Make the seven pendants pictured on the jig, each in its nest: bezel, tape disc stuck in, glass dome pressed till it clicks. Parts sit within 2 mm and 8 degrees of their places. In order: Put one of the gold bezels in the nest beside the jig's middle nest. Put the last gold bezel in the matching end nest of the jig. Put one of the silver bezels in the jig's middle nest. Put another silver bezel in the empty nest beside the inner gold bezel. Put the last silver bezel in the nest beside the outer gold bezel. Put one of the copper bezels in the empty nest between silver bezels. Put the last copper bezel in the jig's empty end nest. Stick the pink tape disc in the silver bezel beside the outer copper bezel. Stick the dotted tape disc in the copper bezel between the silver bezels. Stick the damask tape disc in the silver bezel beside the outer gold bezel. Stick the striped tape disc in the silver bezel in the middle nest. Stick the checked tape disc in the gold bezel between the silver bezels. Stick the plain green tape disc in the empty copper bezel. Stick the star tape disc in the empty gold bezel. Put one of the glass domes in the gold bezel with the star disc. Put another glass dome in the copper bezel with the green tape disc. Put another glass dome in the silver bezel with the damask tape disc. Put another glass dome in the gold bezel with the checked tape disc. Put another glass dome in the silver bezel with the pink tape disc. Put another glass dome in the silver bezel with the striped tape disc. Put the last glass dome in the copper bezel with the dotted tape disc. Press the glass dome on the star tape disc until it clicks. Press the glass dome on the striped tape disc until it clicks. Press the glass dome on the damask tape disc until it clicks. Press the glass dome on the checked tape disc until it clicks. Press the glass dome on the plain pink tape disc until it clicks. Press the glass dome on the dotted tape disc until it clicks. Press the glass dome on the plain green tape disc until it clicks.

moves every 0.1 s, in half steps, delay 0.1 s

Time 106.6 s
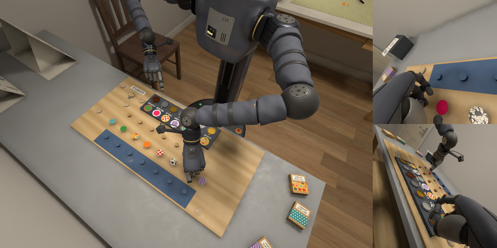C557 R466678423506594467518466408000t533579594i529610621m505541564r491537559l478537555e429615531 L502682316500600499492501600024t516480607i516426608m506456574r490460566l479461559e573602333

R500526500
R502518501
R500508500
R500502500
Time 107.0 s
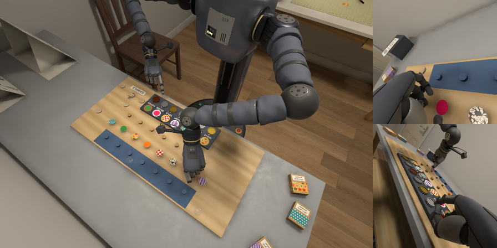C557 R466682423506594467518466408000t533578594i529610621m505541564r490537558l478537555e429618531 L502682316500600499492501600024t516480607i516426608m506456574r490460566l479461559e573602333

hold
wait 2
L500512500t500498499i500502499
L500524500t500496499i500504499m500500498r500500499l500500499
L500526500t500499500i500501500m500501500r500501500l501500500
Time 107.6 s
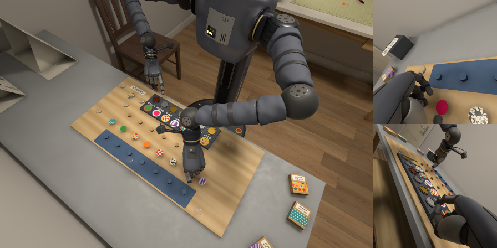C557 R466682423506594467518466408000t533578594i529610621m505541564r490537558l478537555e429618531 L502684316500600499492501600023t516479606i516427608m506456574r490460566l479461559e573603333

L500520500t500497500i500503500m500500499r500500499l500500499
L502512501t500501500i500501500m500500501r500500501l500500501
Lt500498499i500503499m500500499r500500499l500500499e499498502
Lt500501500i500501500m500500501r500500501l500500501
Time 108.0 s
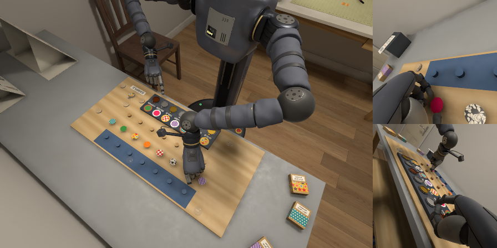C557 R466682423506594467518466408000t533578594i529610621m505541564r490537558l478537555e429618531 L502687316500600499492501600019t516477606i517430607m506457574r490460566l478461559e572604333

Lt500498500i500503500m500500499r500500499l501500499
Lt501500501i500499501m500500501r500500501l500500501
hold
Lt501496500i501505500l500500501
Lt500495500i500505500
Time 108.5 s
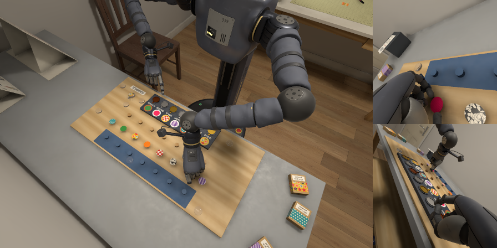C557 R466682423506594467518466408000t533578594i529610621m505541564r490537558l478537555e429618531 L502687316500600499492501600018t517477607i517430608m506457574r490460566l478461560e572604333

Li500505500
Lt500497500i500503500
Lt500501499i500502499r500500499l500500499
Lm500500498r500499498l500500498
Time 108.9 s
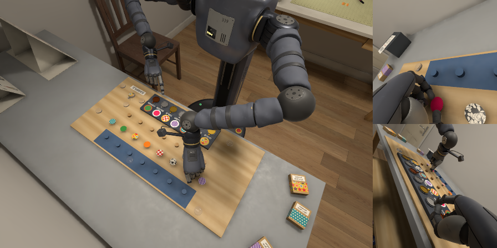C557 R466682423506594467518466408000t533578594i529610621m505541564r490537558l478537555e429618531 L502687316500600499492501600011t517472607i517436608m506457574r490460566l479461560e572604333

Lt500500499i500503499m500500497r500500497
Lt500499500i500502500l501500498
L499494502m500500498r500500498
L500486500
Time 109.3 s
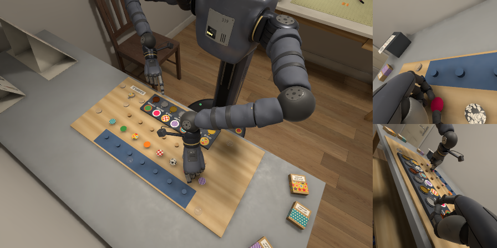C557 R466682423506594467518466408000t533578594i529610621m505541564r490537558l478537555e429618531 L502687316500600499492501600011t517473606i518437608m506457571r490460563l479461557e572604333

L497480508500504500500t500499500
L491476524500512500500i500502499
L483480550500526500500
L474486581500542500500e490484503
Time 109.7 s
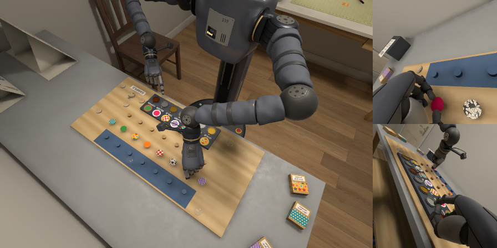C557 R466682423506594467518466408000t533578594i529610621m505541564r490537558l478537555e429618531 L500682322500600499502501600010t517472607i518437608m506457571r490460563l479461557e573602333

L465492602502552501500e482484504
L460496614500558500500e478488503
L461498617500562500500e469498506
L461498617501562498500e467500507
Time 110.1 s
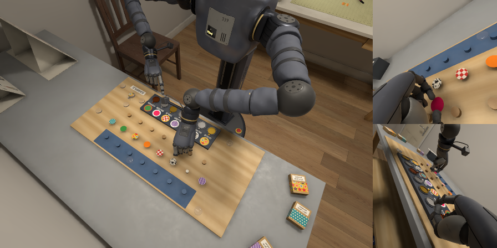C557 R466682423506594467518466408000t533578594i529610621m505541564r490537558l478537555e429618531 L492681345500600499543501590010t517472607i518437608m506457571r490460563l479461557e568599334

L461498617503562500500e459498510
L460498619502562501500e452496513
L461502617502562501500e446498516
L461504617502562501500e444504519
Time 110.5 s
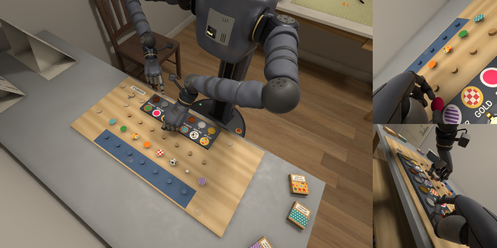C557 R466682423506594467518466408000t533578594i529610621m505541564r490537558l478537555e429618531 L483681371500600499579500561010t517472607i518437608m506457571r490460563l479461557e558598337

L462504613500560500500e443502521
L464504609500556500500e439500526
L470504589502546501500e451502523
L481506559502532501500e469504516
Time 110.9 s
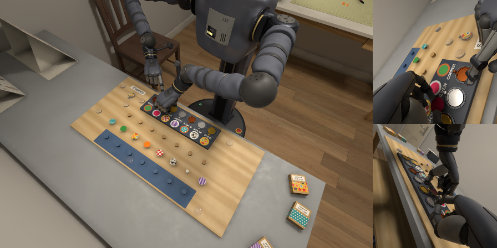C557 R466682423506594467518466408000t533578594i529610621m505541564r490537558l478537555e429618531 L476682394500600499597500524010t517472607i518437608m506457571r490460563l479461557e545599342

L489508530502516501500e483506509
L495508509
L499506502
hold
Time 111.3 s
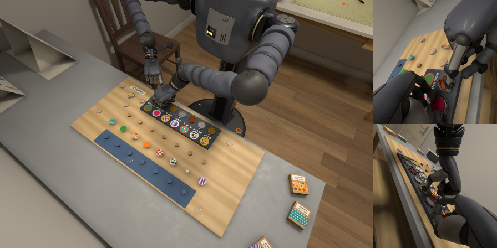C557 R466682423506594467518466408000t533578594i529610621m505541564r490537558l478537555e429618531 L475684398500600500599500517010t517472607i518437608m506457571r490460563l479461557e543600344

L500500500500500500500
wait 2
R502502481 L500500497i500501500
R505506465 L497500498i500501500
R506510457498500499500 L494500495t500502500i500498500
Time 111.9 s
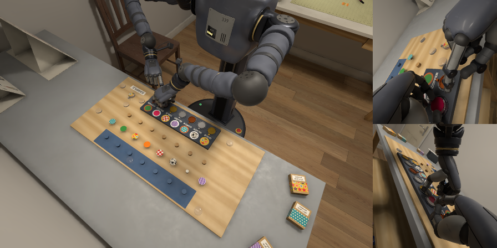C557 R467682421506594467518466408000t533578594i529610622m505541564r490537558l478537555e427620527 L474684398500600500599501517010t517472606i518437608m506457571r490460563l479461557e543600344

R505512458 L491500495t500504501i500497500
R504510470 L492500497t499505502i499495500
R502508484 L495500496t499506500i499493500m500500501r500500501l500500501
R502510494 L497500498t499505499m500500502r500500502l500500502
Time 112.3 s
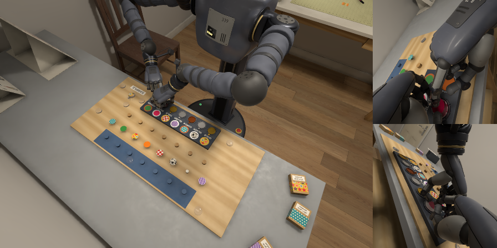C557 R467685413507594466517465408000t533578594i529610622m505541564r490537558l478537555e426625520 L473684397500600500599500517017t517477608i517433608m506457571r490460563l479461557e542600344

R501510498 Lt500504499m500500503
R500508500 Lt500502499r500500502
R500508500 Ll500500501
Lm500500501
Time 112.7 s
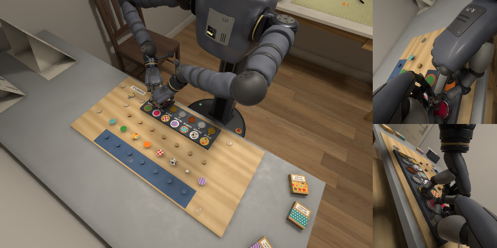C557 R468687413506594466517465408000t533578594i529610621m505541564r490537558l478537555e426626520 L472684397500600500599500517023t516481606i517429608m506457573r490460565l479461559e542600344

Lt501500500
Lt502499500
hold
hold
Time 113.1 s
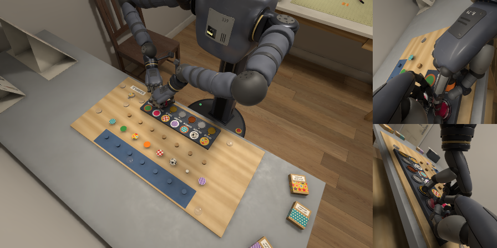C557 R468687413507594466517465408000t533578594i529610622m505541564r490537558l478537555e426626520 L472684397500600500599500517023t518481606i517429608m506457574r490460566l479461559e542600344

Lt500499500
Lt499499500
hold
Lt498499500
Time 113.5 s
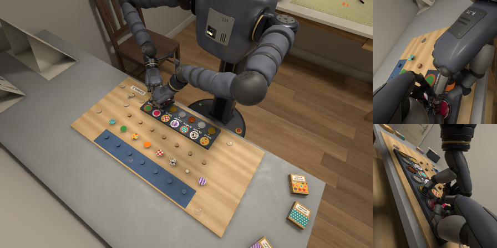C557 R468687413506594466517465408000t533578594i529610622m505541564r490537558l478537555e426626520 L472684397500600500599500517022t518480606i517429608m506457574r490460566l479461559e542600344

hold
R497500500
R496500499 L498500499
R494500498 L497500498
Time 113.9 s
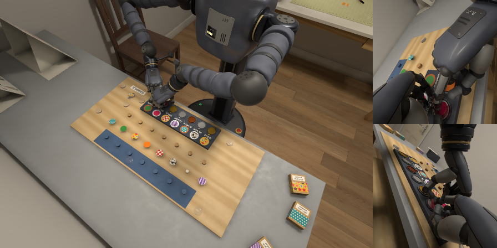C557 R467687413506594466517465408000t533578594i529610622m505541564r490537558l478537555e426626520 L472684397500600500599500517021t516479606i517429608m506457574r490460566l479461559e542600344

R494500498 L495500496
hold
R500502500 L498502499t500500501
R502504501 L503506500
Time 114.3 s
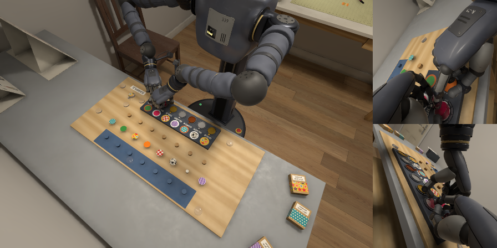C557 R466687412507594466517465408000t533578594i529610622m505541564r490537558l478537555e426626520 L472684396500600500599500517021t516479606i517429608m506457574r490460566l479461559e542600344

R502504501 L503508500
R500504500 L503508500t501501500
hold
hold
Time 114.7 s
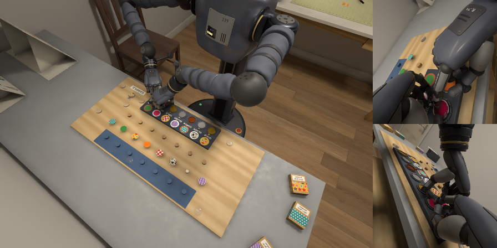C557 R466688412506594466517465408000t533578594i529610621m505541564r490537558l478537555e426626520 L472685396500600500599500517021t516479607i517429608m506457574r490460566l479461559e542601344

hold
R500506500502500501500
R500510500
R499514502 L500498500t500499500
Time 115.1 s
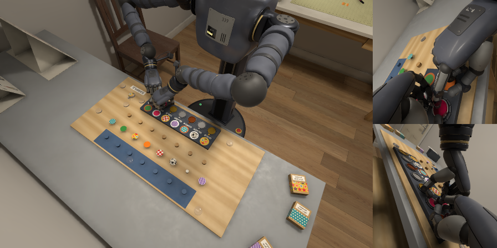C557 R466689412506594466518466408000t533578594i529611621m505541564r490537558l478537555e426626519 L472685396500600500599500517022t517480607i517429608m506457574r490460566l479461559e542601344

R497514500 Lt500498500
R496512499i500497501
Ri500495502 L500498500t500497499
Ri499494502 L500498500
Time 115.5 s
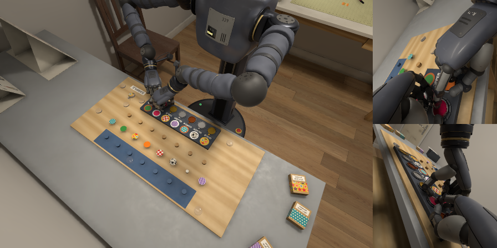C557 R466690412507593465518464408000t533578594i530614620m505541564r490537558l478537555e426627520 L472685396499600500599501517021t516479607i517429608m506457574r490460566l479461559e542601344

Ri499493502 L503496500
R498508499e496496489
Lt501498499
R498508499i498491504 Lt501498498
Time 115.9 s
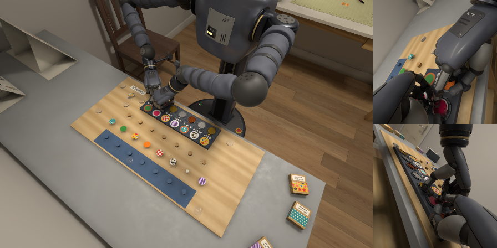C557 R466689412507593465518464408000t533578594i530613619m505541564r490537558l478537555e426626519 L473685396499600500598501517020t516477607i517429608m506457574r490460566l479461559e543601343

Ri498491504 Lt501499498
Ri498490504 L502498501
Ri499492503
Ri499491504
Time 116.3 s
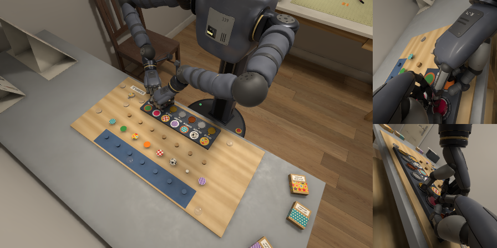C557 R466689412507593465518464408000t533578594i529611621m505541564r490537558l478537555e426626519 L473685396499600500599501517019t517477605i517429608m506457574r490460566l479461559e543601343

Ri499492503 L501498498t500501501
Ri499491503
L501500498
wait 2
Ri498491503 L500500500
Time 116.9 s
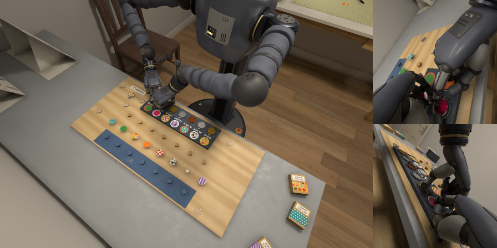C557 R466689412507593465518464408000t533578594i529611621m505541564r490537558l478537555e426626519 L473685396500600500599501517019t517477606i517429608m506457574r490460566l479461559e543601343

hold
L503500500
hold
hold
Ri499490503
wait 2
R500502500 L500494500
R503494500 L500486500
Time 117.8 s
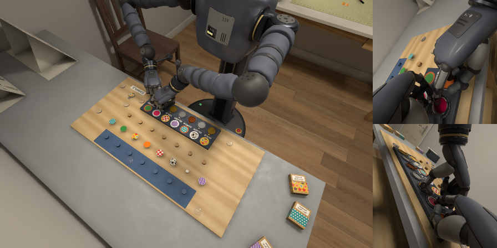C557 R466689412507593465518464408000t533578594i529610621m505541564r490537558l478537555e426626519 L474684396500600500598500517019t517477606i517429608m506457574r490460566l479461559e543600343

R506490505i499491503 L500478500
R510492510 L500476500e502476501
R508506512 L500484500
R504518511i500497501
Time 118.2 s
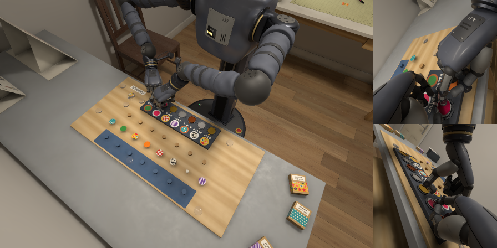C557 R467688413506594466517466408000t533578594i528603624m505541564r490537558l478537555e426626520 L474680396499600500598501517019t517477606i517429608m506457574r490460566l479461559e544596343

R501522508i501498501
R500520503i502498501 L498500499
R502506497i502497501 L487500494500504500500
R503492490 L470498486500508500500
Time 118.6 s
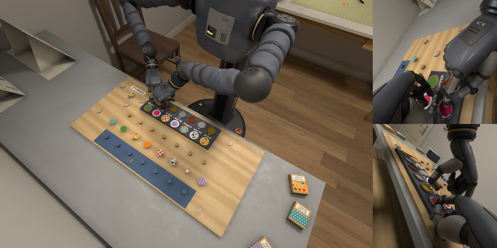C557 R468689414507593465517464408000t533578594i528610622m505541564r490537558l478537555e427627521 L473680397500600500599500517019t517477606i517429608m506457574r490460566l479461559e544596343

R505488484 L445496476501516498500
R505490484i501498501 L422496469501522498500e476476517
R505506491i500502499 L409494464500524500500e467488522
R501520498i500504499 L405494463499524502500e473518514
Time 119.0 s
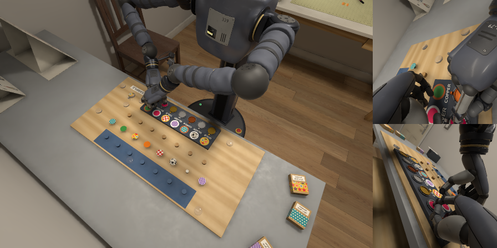C557 R468687411506594466518466408000t533578594i529605623m505541564r490537558l478537555e425627518 L460679391501600500600499504019t517477606i517429608m506457574r490460566l479461559e539593347

R499522502i499502499 L403498461502526501500e469534516
R500518500i500501499 L404502460502526501500e460538525
R501508498i500499500 L401502457499526502500
R505496497i500497501 L403504459499526502500
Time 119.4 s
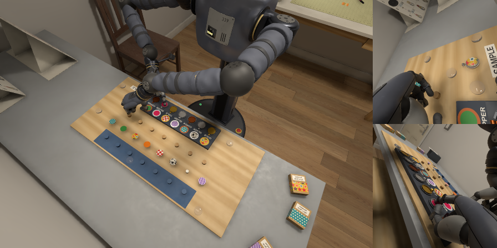C557 R469690412507593465518464408000t533578594i529613620m505541564r490537558l478537555e426628518 L439678383500600500599500485019t517477606i517429608m506457574r490460566l479461559e530601352

R507494498i500498501 L412506463499524502500
R510494500i500497501 L424506468499520502500
R508490503i501497501 L442508477500516500500
R505486504 L461512485500512500500
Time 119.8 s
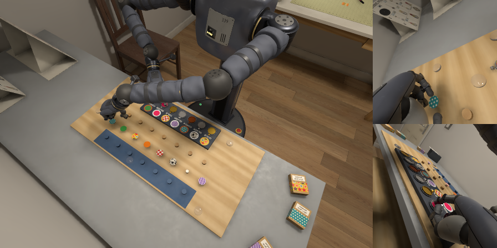C557 R470688411506594466517466408000t533578594i528610621m505541564r490537558l478537555e426628518 L421679376500600500595500470019t517477606i517429608m506457574r490460566l479461559e519616365

R498480503i500500501 L479512491499508502500
R495474503i500501500 L492510494
R491478505 L500508497
R487488510
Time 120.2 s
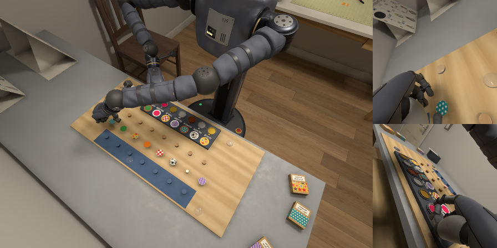C557 R470684412506594467517466408000t533578594i529610622m505541564r490537558l478537555e425625519 L417682374500600500594500465019t517477606i517429608m506457574r490460566l479461559e516619370

R483496512
R483500512
R488502508
R495502503
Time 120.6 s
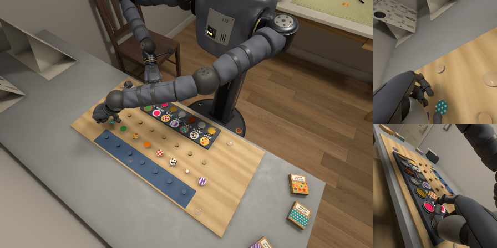C557 R466683415506594466518466408000t533578594i529610621m505541564r490537558l478537555e426622523 L416682374500600500594500465019t517477606i517429608m506457574r490460566l479461559e516619370

hold
hold
L500502500t500499500i500501500
L500512500t500498500i500502499
L500522500t500496499i501505498m500500498r500500498l500500498
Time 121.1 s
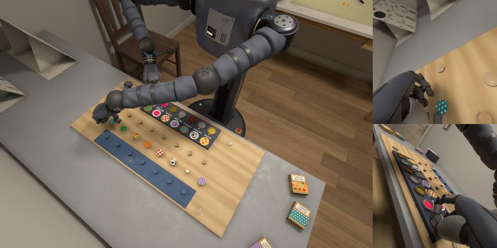C557 R466683415506594467517466408000t533578594i529610621m505541564r490537558l478537555e426622523 L416682374500600500594500465019t517477606i517429608m506457574r490460566l479461559e515620371

L500524500t500499500i500501500m500499500r500500501l501500500
L502520501t500501500r500500501l500500501
L502512501i500498501m500500501
Li500499500
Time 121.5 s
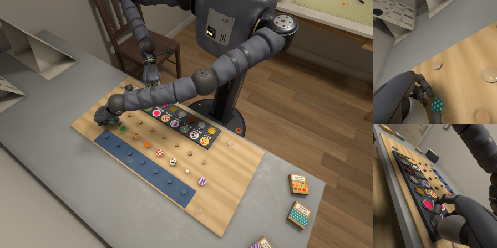C557 R466683415506594467518466408000t533578594i529610621m505541564r490537558l478537555e426622523 L417687374500600500594500465017t517476606i517431608m506456574r490460566l479461560e515622372

hold
hold
Lt500495500i500505500
hold
hold
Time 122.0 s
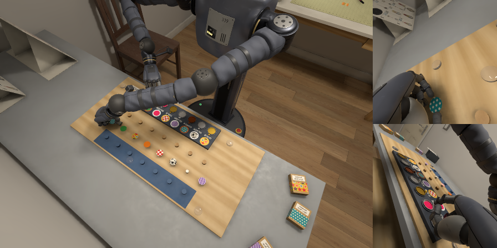C557 R466683415506594467518466408000t533578594i529610621m505541564r490537558l478537555e426622523 L417687374500600500594500465013t517473606i517434608m506457574r490460566l478461560e515622372

Lt500501500i500501500
Lm500500499r500500499l501500499
Lm500500498r500500497l501500498
R503500500 Lt500499500i500502500m500500497l500500497
R508498496500502500500 Lt500499500
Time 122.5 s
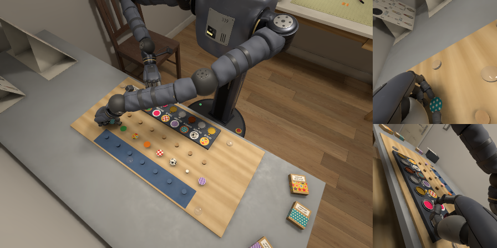C557 R466683415506594467518466408000t533578594i529610621m505541564r490537558l478537555e426622522 L417687374500600500594500465013t517474606i517435608m506457572r490460564l479461558e515622372

R512498494500504500500 L500498500r500499498
Li500502499m500500499
R503498500 L501500498t500499499
Li500502499
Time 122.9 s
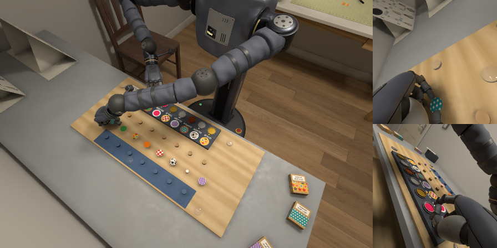C557 R467683414505594466516466407000t533578594i529610621m505541564r490537558l478537555e426623522 L417687374500600500594500465012t517473606i518436608m506457570r490459562l478461557e515622372

L500500500
R522498492500504500500 L500488500t500499500
R553492481500512500500 L502474501
R564488477500514500500 L513472500
